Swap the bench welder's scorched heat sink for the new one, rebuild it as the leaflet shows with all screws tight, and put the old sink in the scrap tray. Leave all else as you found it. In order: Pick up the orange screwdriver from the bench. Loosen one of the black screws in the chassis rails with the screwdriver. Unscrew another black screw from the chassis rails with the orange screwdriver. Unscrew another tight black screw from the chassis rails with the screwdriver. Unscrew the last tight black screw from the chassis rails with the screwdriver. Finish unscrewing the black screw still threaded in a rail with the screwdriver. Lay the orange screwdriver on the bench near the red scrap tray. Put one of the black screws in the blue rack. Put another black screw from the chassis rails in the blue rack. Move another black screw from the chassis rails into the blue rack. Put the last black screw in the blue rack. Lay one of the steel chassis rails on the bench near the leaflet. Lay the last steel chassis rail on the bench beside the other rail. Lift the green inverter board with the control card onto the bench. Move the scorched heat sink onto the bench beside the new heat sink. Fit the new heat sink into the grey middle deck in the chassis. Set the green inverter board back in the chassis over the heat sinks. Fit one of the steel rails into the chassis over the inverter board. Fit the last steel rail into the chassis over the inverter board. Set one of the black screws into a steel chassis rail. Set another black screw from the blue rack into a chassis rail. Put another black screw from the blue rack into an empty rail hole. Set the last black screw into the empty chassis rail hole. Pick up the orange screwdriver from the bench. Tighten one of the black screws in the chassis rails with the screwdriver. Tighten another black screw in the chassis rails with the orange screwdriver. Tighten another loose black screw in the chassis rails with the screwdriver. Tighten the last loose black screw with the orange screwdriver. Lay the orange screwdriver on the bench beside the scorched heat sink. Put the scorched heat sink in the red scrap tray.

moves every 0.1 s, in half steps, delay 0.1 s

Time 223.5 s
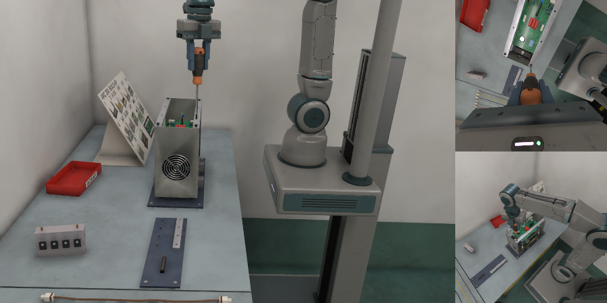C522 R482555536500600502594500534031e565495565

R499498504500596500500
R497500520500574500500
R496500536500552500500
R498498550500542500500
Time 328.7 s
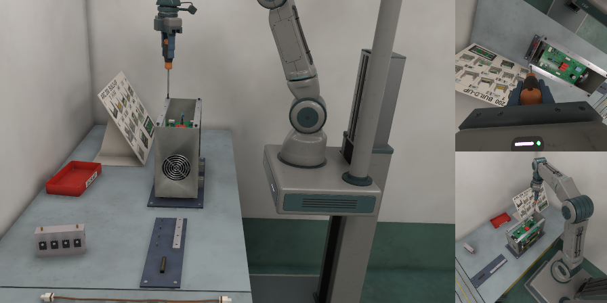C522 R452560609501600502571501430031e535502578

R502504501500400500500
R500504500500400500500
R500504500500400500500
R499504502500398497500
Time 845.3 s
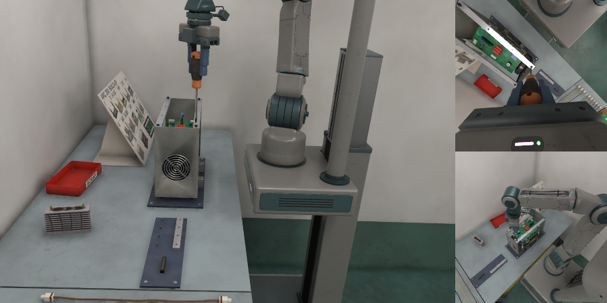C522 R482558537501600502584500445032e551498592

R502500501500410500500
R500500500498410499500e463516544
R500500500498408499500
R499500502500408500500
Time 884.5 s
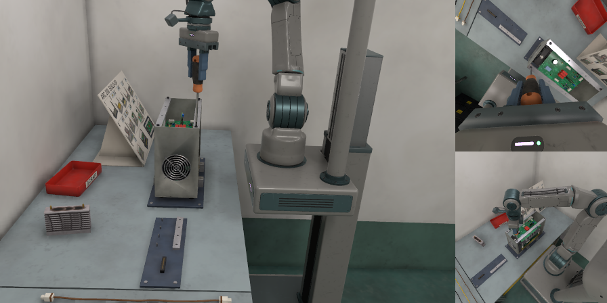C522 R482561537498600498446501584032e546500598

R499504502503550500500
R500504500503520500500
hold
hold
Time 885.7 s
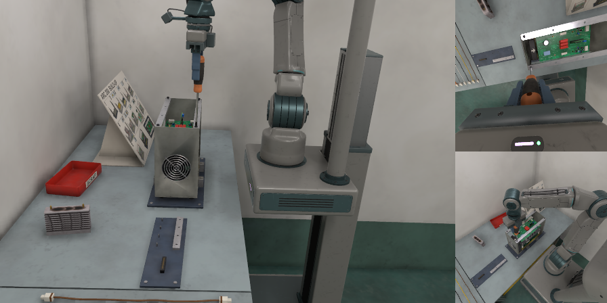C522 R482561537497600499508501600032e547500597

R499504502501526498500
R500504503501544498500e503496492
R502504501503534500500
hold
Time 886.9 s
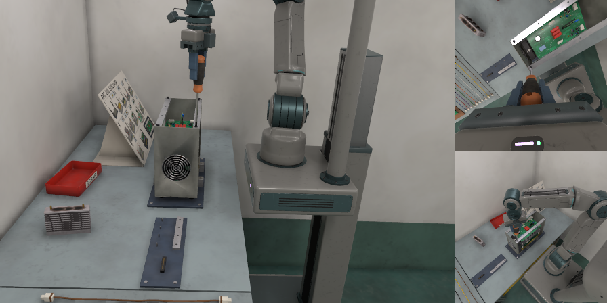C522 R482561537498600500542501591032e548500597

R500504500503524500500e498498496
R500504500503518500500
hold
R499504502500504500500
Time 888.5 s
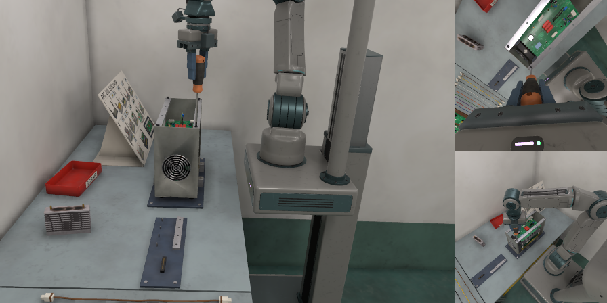C522 R482561537498600501567500574032e548500596

hold
hold
R500504500501514498500e493500502
R500504500501524498500e490502507
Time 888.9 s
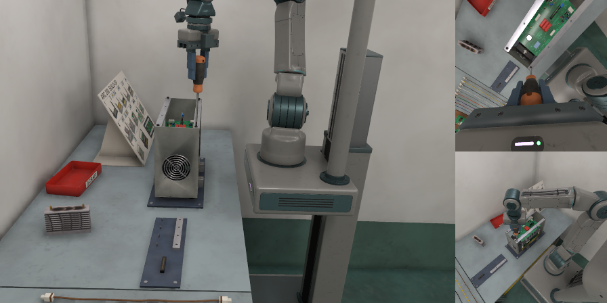C522 R482561537498600501571501571032e548500596

R499504502501518498500
hold
hold
R502504501502516501500
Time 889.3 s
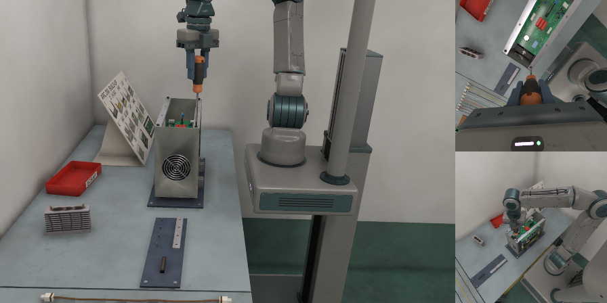C522 R482561537499600501575500566032e547500597

R502504501502524501500
R500504500500518500500
R499504502
hold
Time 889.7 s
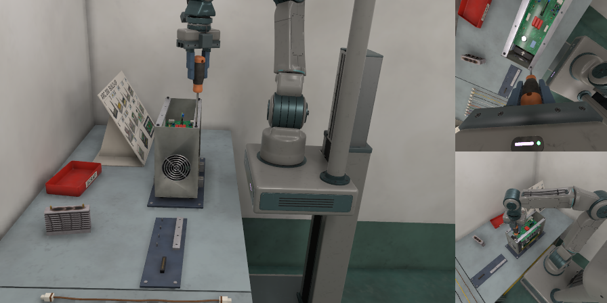C522 R482561537499600501582501558032e548500597

hold
hold
R500504500503514500500e496500499
R500504500503524500500e492502504
R500504500501520498500
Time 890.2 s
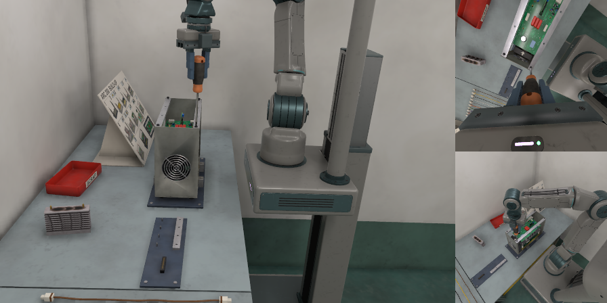C522 R482561537499600502585500553032e547500597

hold
hold
R502502501500514500500
R502502501500524500500
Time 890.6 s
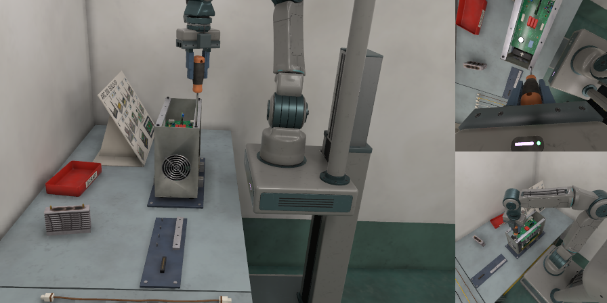C522 R482561537499600502588500548032e547500597

R500502500500520500500
R500502500
hold
hold
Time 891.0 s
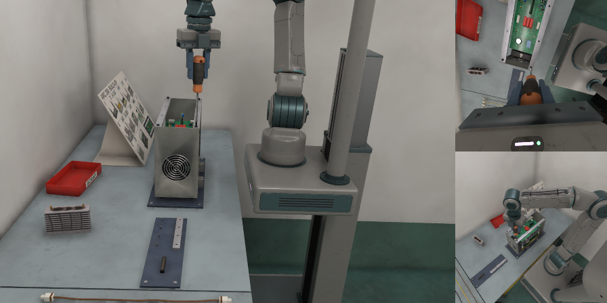C522 R482561537499600502592500539032e547500597

R500502500500514500500
R500502500501524498500e498500499
R500502500501520498500
hold
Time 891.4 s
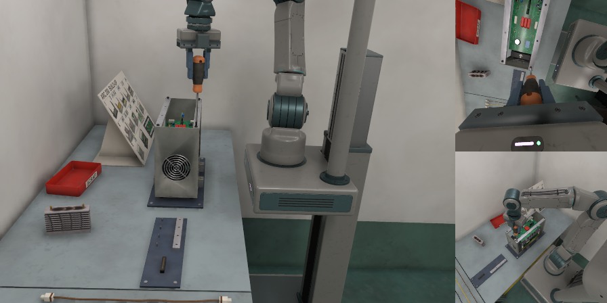C522 R482561537499600502595500531032e547500597

R500502503500504500500
hold
R500502500500504500500
R500502500502514501500
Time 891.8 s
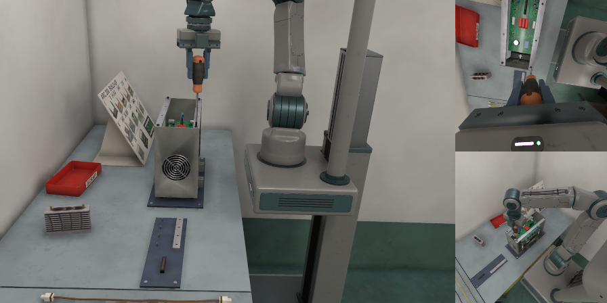C522 R482561537499600501596500529032e547500597

R502502501503522500500e500498497
R500502503500518500500
hold
hold
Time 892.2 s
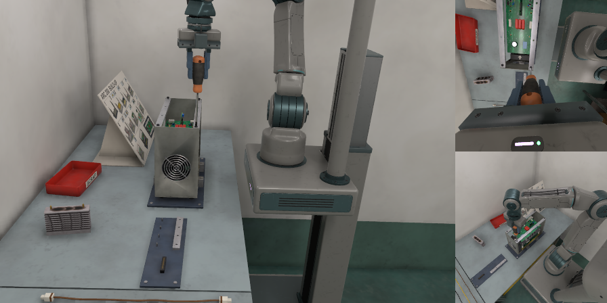C522 R482561537499600501598500520032e547500598

R500502500503504500500
hold
hold
R499504502501514498500
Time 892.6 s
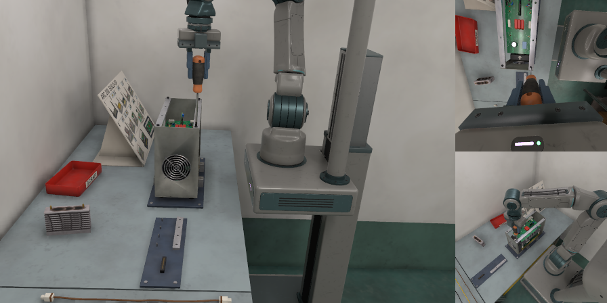C522 R482561537499600502598500519032e547500597

R499504502501524498500
hold
R502504501502508501500
hold
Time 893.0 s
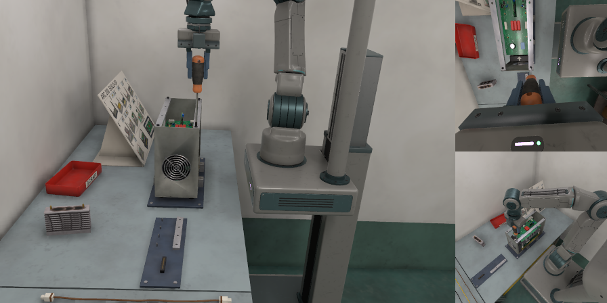C522 R482561537500600502600500510032e548500596

hold
R499504502501516498500e496500499
R497502500501524498500e490502503
R499502502501520498500
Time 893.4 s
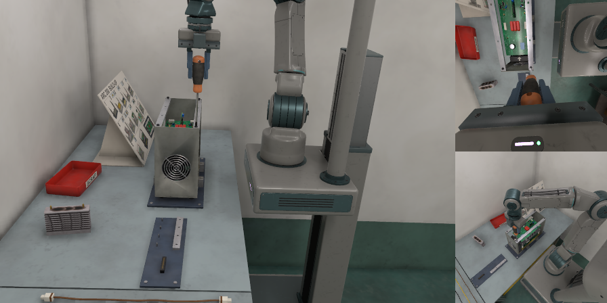C522 R482561537500600502600500505033e547500597

R500502500
hold
hold
R500502500500500500500
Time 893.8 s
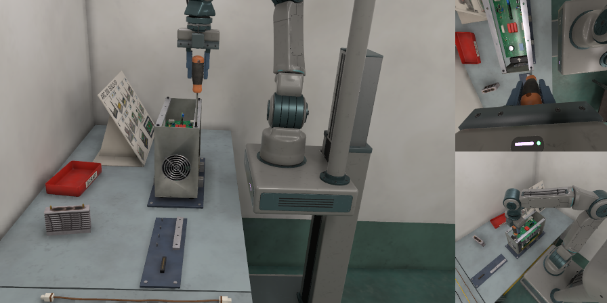C522 R482561537500600502600500501033e547500597

R502500501500494500500
hold
hold
hold
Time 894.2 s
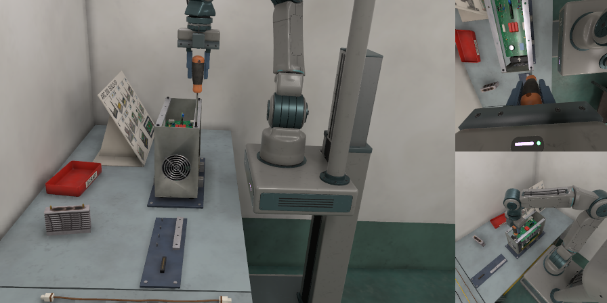C522 R482561537500600502600500504033e547500598

R500500500501498498500
R500496500
R500490500
R502486501
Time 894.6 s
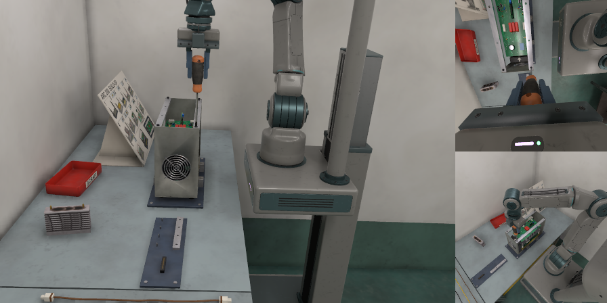C522 R482560537500600502600500504033e546500598

R500486500
R499486502
R500486500
R500486500
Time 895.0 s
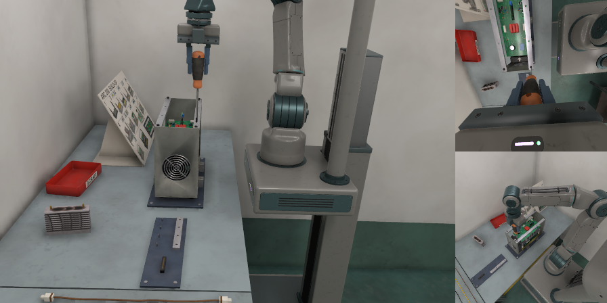C522 R482557538500600502600500504033e546500598

R500486497
R501490498500480500500
R500496500500440500500
R499498502500410500500
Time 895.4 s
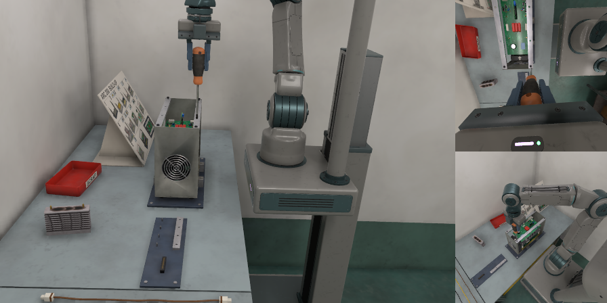C522 R482555537500600502597500525033e544501600

R499498502500398500500
R500500500500396500500
R500500500500398500500
R499500502500398500500
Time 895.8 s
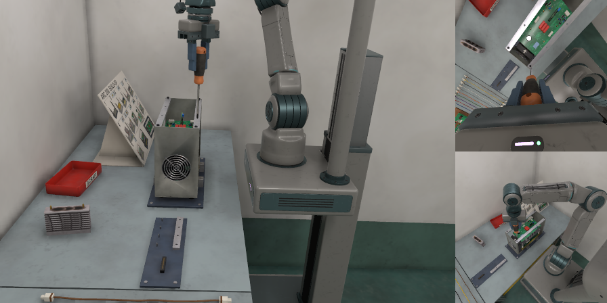C522 R483555537498600501544500590033e532507609

R500500500500398500500
R500500500500398500500
R500500500500396500500
R500500507500410500500e442542522
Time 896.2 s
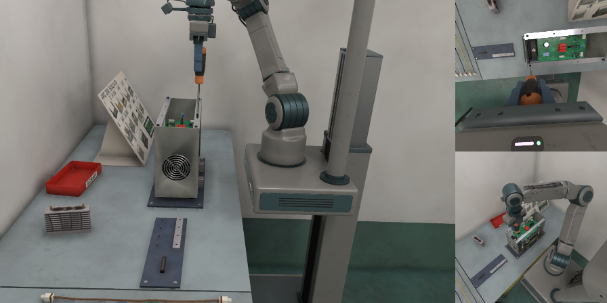C522 R483555538497600499477500597033e517517616

R498500526501436498500e486522522
R499498542501454498500e526506526
R498498553500462500500e541504532
R498500560500462500500e546508536
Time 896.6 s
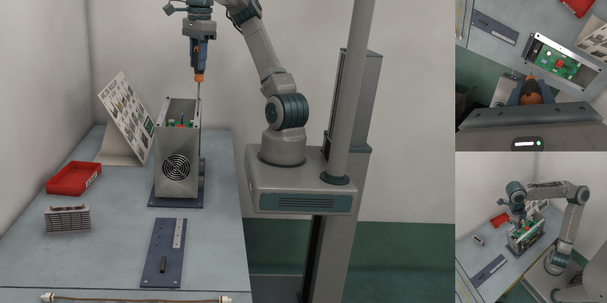C522 R482555546498600499440500580033e519520622

R499500566500462500500e547510537
R501500570500462500500e550512537
R500502572500462500500e550514537
R499504576500462500500e551516535
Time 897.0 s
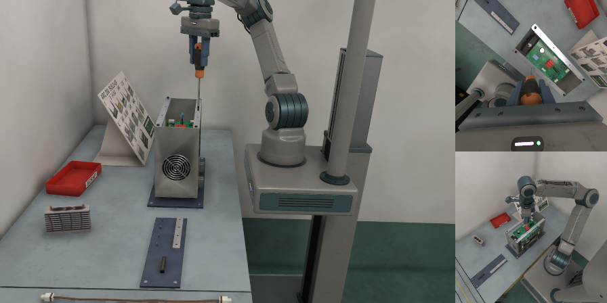C522 R482556561499600498420500559033e529523631

R498502580502462501500e552516533
R499502583502462501500e550518529
R495502581501462498500e549516524
R494502580501462498500e546512519
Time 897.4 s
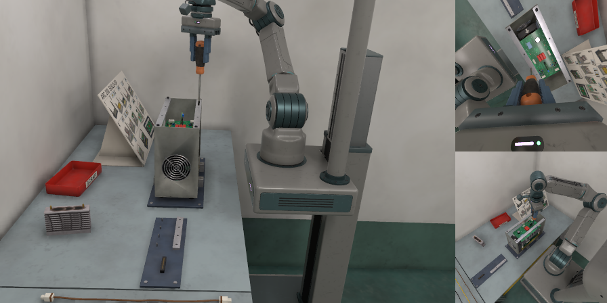C522 R481556579499600497406500534033e540527637

R494498580502462501500e545510516
R496498576502462501500e545508510
R498498570500462500500e541504505
R498498563500462500500e538500503
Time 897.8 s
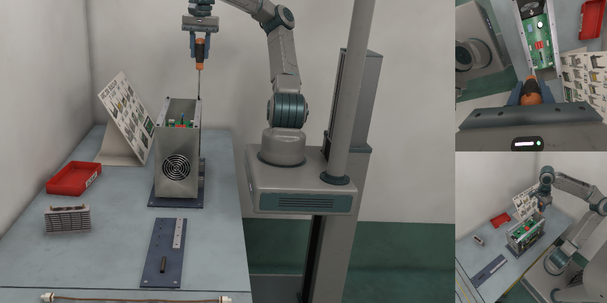C522 R480556596500600497400500506033e549529640

R497500562502462501500e533498499
R496500559502462501500e529496494
R498498550500462500500e527492490
R498498536500470500500e523488489
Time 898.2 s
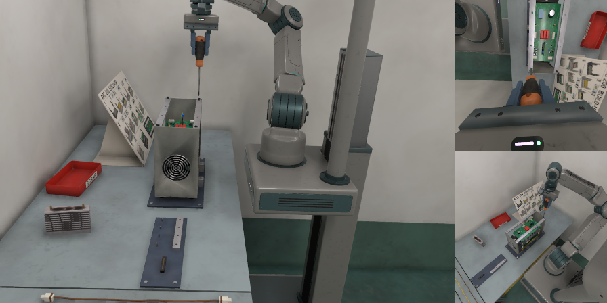C522 R480556608501600497403500477033e556528639

R501502516502484501500e517486487
R502506501e515486486
R501508498e512486487
R502506501
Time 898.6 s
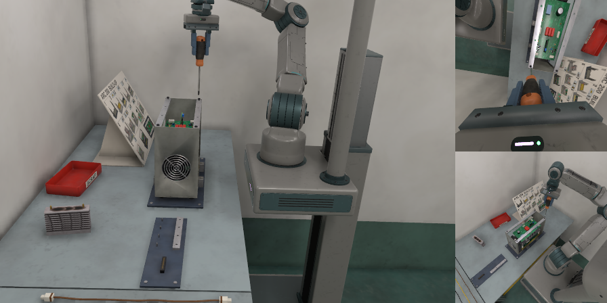C522 R480557610500600498405500470033e560526637

Re505494494
hold
hold
hold
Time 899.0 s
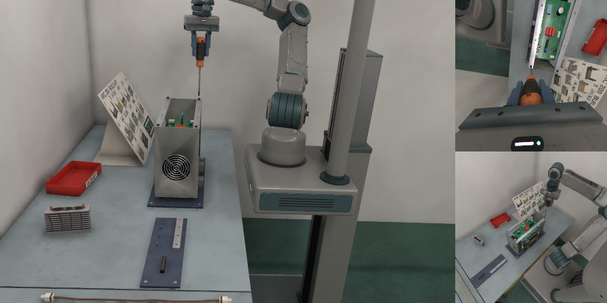C522 R480558610500600498405500470033e560525636

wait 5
R502500497e505494494
R504502495e508488489
hold
hold
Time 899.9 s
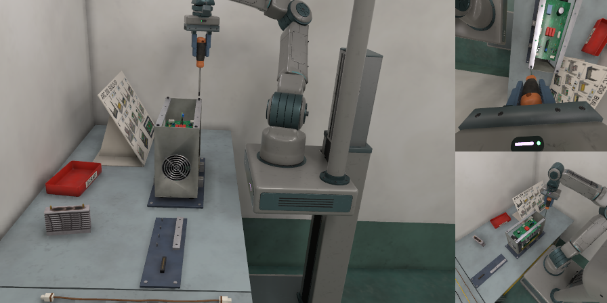C522 R480558610500600498404500470033e561523634

hold
hold
hold
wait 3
R500502497e504492491
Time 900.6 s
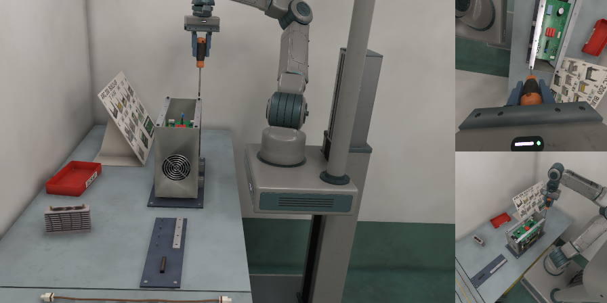C522 R480558610500600498404500470033e561523634

R500506497e507488483
R501508498e509486484
R499508502e508488486
R499508502
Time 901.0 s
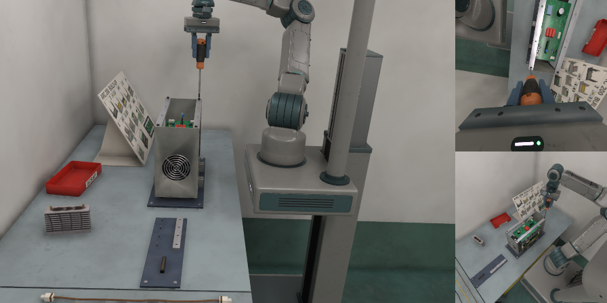C522 R480559609500600498404500470033e563521631

R500506500
hold
R500504500498500499500
hold
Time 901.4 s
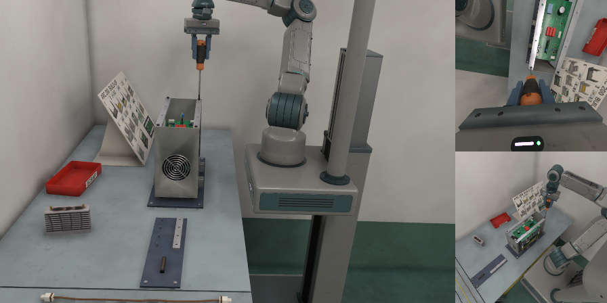C522 R480560610500600498404500470033e563521631

hold
R500504500498534499500
R500504500498568499500
R500504500500580500500
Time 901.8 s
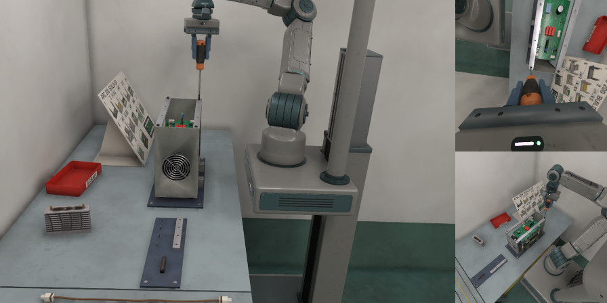C522 R480560610500600497400500495033e565517627

R502502501500574500500e516458440
R502502501500548497500
hold
hold
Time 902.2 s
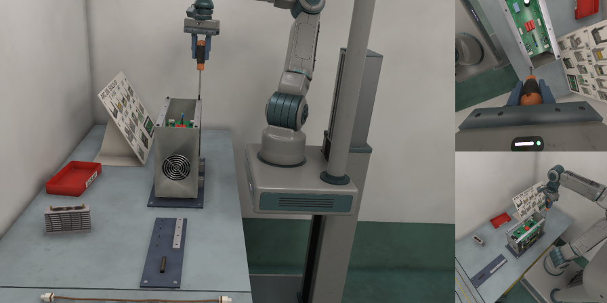C522 R480560610498600498405499530033e568511618

hold
hold
R502502501501534498500
R500502503500568497500
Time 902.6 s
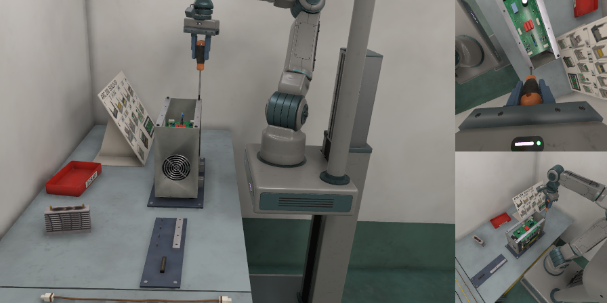C522 R480560610498600498408499539033e568510616

R502502501501580498500
R502502501501574498500
R502502501500546497500
R500502500501518496500
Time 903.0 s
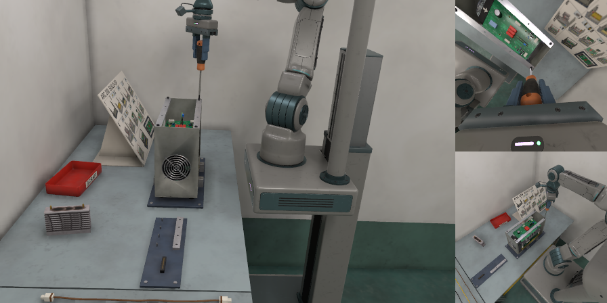C522 R480560610497600498437499577033e569505606

Re495494486
R503502500
hold
R503502500500504497500
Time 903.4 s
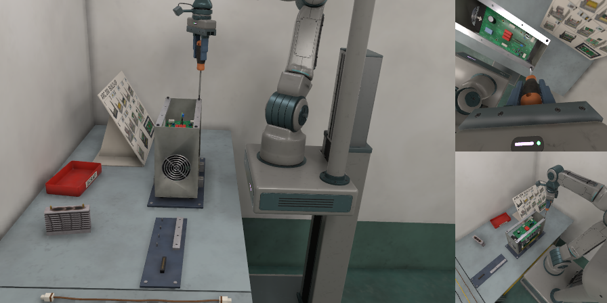C522 R480560610497600499440499580033e568504605

R502502501500538497500
R502502501500574497500e491476444
R502502501500590497500
R500502500500592497500
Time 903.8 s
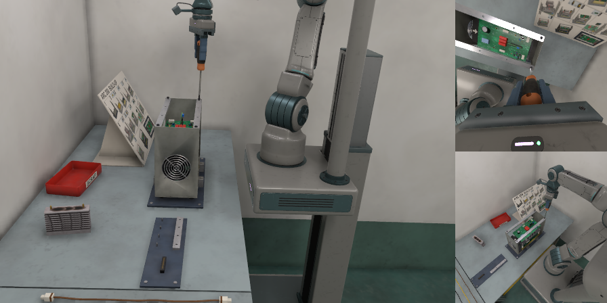C522 R480560610497600499481500598033e567501596

R500502500500592497500e489488465
R500502500500594497500e492496487
R502502501500594497500e497498498
R502502501498594499500e496498495
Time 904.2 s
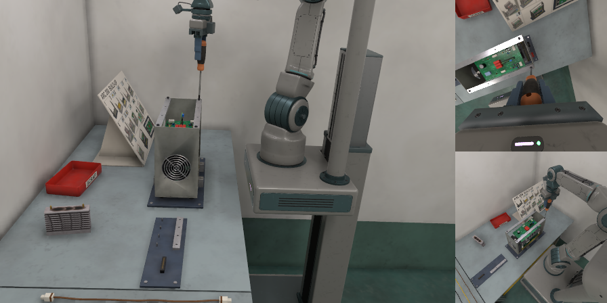C522 R480560610497600501542500591033e566499592

R502502501500592500500e498498493
R500502500500592500500e497500500
R500502500498594499500e498502506
R500502500498594499500e500502507
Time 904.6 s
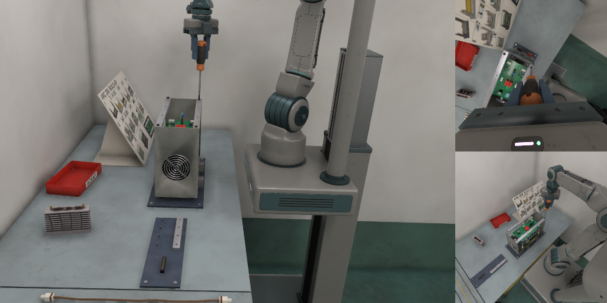C522 R480560610499600502591500542033e565499591

R501502498500592500500e502500501
R503502500500592500500e502498497
R502502501499594502500e503500500
R500502500500588500500e502500501
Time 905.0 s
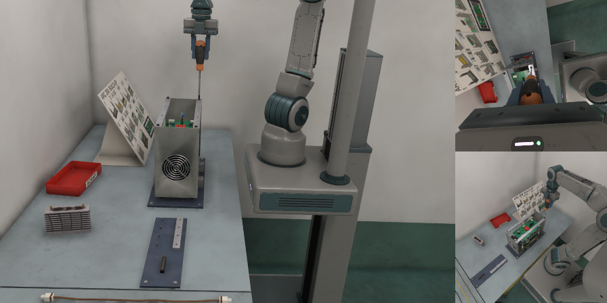C522 R480560611501600502596500473033e565499591

R500502500500554500500
hold
R500502500502502501500
R498502499
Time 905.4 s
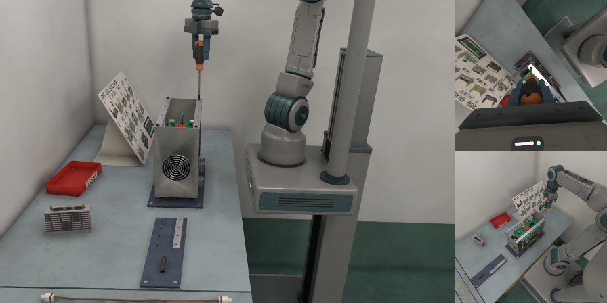C522 R480560611502600502582500443033e565499591

hold
hold
R499500502
R499496502
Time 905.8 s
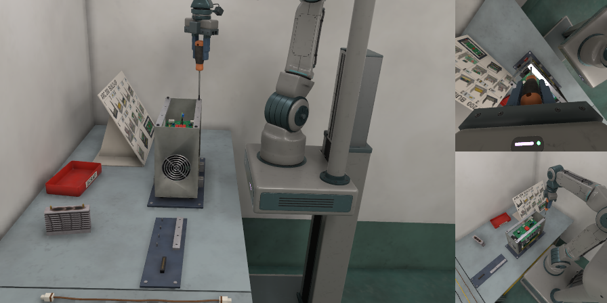C522 R480560611502600502582500443033e565499590

R499492502
R498492499
R502492497
R504490495500492500500
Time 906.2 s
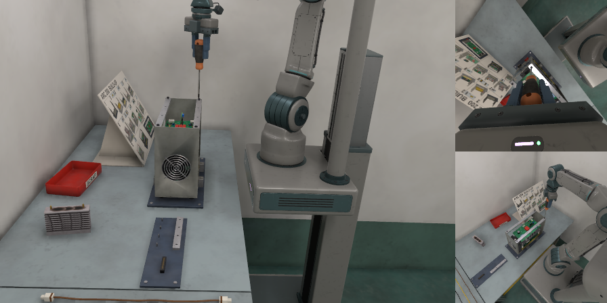C522 R480559610501600502582500443033e566499591

R504492498500458500500
R503498500500422500500
R502502501498406499500
R500502500498402499500
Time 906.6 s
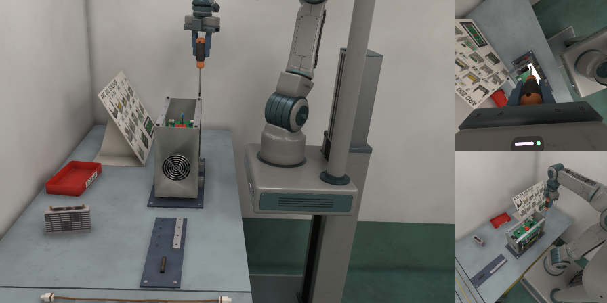C522 R481558610500600503598500480033e568502601

R500500497500402500500
R501498498500402500500
R500498500500402500500
R499500502500404500500
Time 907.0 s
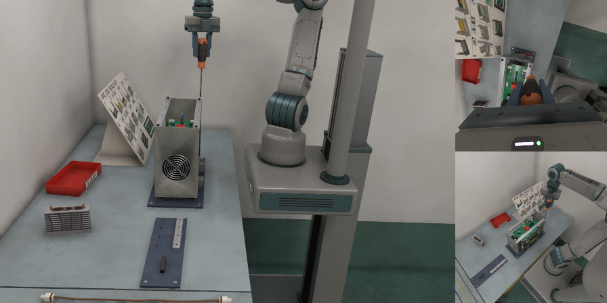C522 R481558610499600502586500551033e568511617

R500500500500404500500
R501500498498402499500
R498500499500402500500e480536547
R498500499500402500500e491514516
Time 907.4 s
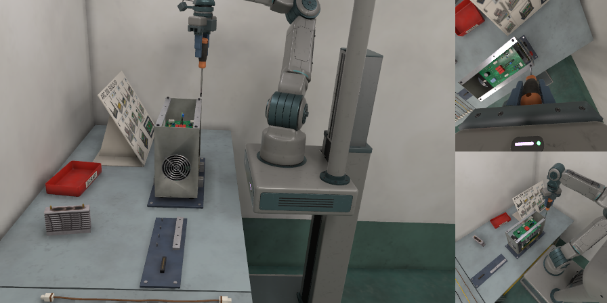C522 R481558610498600500529500596033e564520631

R501498498501402498500e498500499
R501498498500402500500e496504505
R500500500500402500500e498506506
R500500500500402500500e502502501
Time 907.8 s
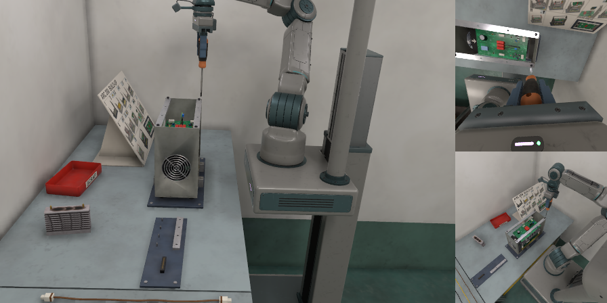C522 R481558610498600499456500590033e563521632

R500498500500402500500e502496497
R499498502500402500500e502496497
R500500503500402500500e502496497
R502500501500402500500e500502503
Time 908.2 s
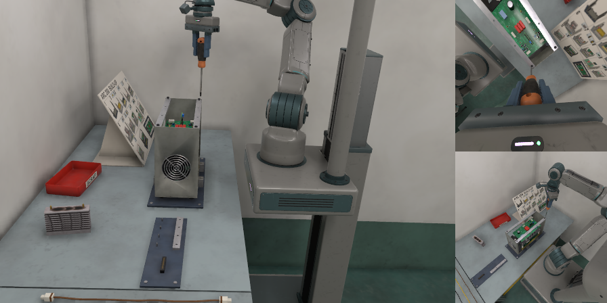C522 R481558611499600498407500537033e563521631

R500500500500402500500e499504504
R500500500500402500500e499502502
R498500499500402500500e502498497
R500500497500402500500e502498497
